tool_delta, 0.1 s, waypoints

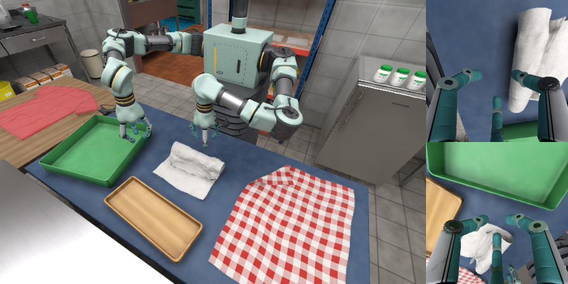R -282 513 561, 0 100 0, 48 0 87, 36, tips 0 -26 147, 22 13 147, -22 13 147. L -24 561 596, 0 100 0, 1 0 -100, 60, tips 0 38 146, 33 -19 147, -33 -19 146. Base. Camera 647, 1 70 72, 100 -1 0

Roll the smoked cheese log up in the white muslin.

R500500500500500500501t500500500i500500500m499501500 L490518520500500500501t500500500i500500500m500500500 B500500500
